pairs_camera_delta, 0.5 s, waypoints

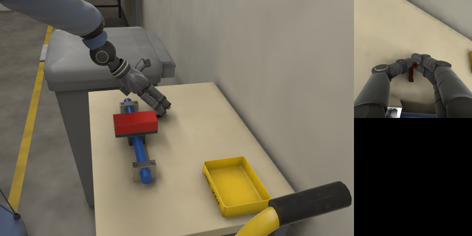R -48 -33 1070, 65 61 45, 40 23 -89, 0, tips 0 -12 176, 15 5 175, -15 17 178. Base. Camera 1420, 5 -83 -56

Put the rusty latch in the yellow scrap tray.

position x=+13 y=-11 z=-30 rotation rx=-0.2 ry=+0.0 rz=+0.0 grip=-1 thumb thumb_x=+0 thumb_y=+6 thumb_z=-2 index index_x=+0 index_y=+0 index_z=+0 middle middle_x=+0 middle_y=-10 middle_z=-3 | base forward=+0 left=+0 turn_left=+0.0
